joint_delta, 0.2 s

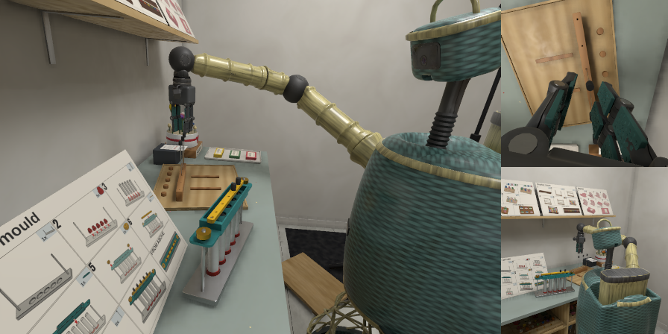R joints 120 29 77 78 115 97 -44, 828 -113 246, 0 0 -100, 100 3 0, 32. Torso joints 407. Base. Camera 282 745 474, 28 -89 -35, -94 -33 8

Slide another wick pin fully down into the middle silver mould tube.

R496502496502494493498500 B500500500
